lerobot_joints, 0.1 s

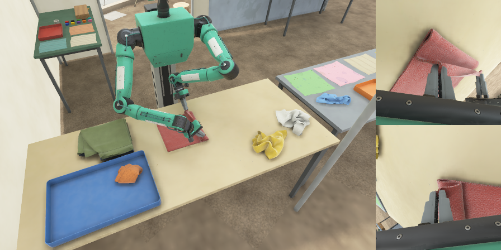R joints 45 20 -58 81 77 -64 41, 611 28 835, 0 67 -75, -1 -75 -67, 4. L joints 78 2 -127 127 34 -101 -105, 358 14 848, 61 9 -79, 69 43 58, 3. Torso joints 690. Base. Camera 1454 -362 1870, -66 23 -72, 35 94 -2
{"right_j1.pos": 44.6, "right_j2.pos": 19.9, "right_j3.pos": -57.9, "right_j4.pos": 80.6, "right_j5.pos": 76.9, "right_j6.pos": -63.7, "right_j7.pos": 40.8, "right_grip.pos": 3, "left_j1.pos": 78.0, "left_j2.pos": 1.9, "left_j3.pos": -127.3, "left_j4.pos": 126.7, "left_j5.pos": 34.1, "left_j6.pos": -101.0, "left_j7.pos": -105.1, "left_grip.pos": 2, "t1.pos": 690.0, "forward.pos": 0.0, "left.pos": 0.0, "turn_left.pos": 0.0}

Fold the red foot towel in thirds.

{"right_j1.pos": 43.9, "right_j2.pos": 21.4, "right_j3.pos": -58.3, "right_j4.pos": 79.9, "right_j5.pos": 78.3, "right_j6.pos": -62.5, "right_j7.pos": 38.4, "right_grip.pos": 0, "left_j1.pos": 75.8, "left_j2.pos": -0.3, "left_j3.pos": -127.8, "left_j4.pos": 122.8, "left_j5.pos": 33.4, "left_j6.pos": -99.6, "left_j7.pos": -105.2, "left_grip.pos": 0, "t1.pos": 689.4, "forward.pos": 0.0, "left.pos": 0.1, "turn_left.pos": 0.0}
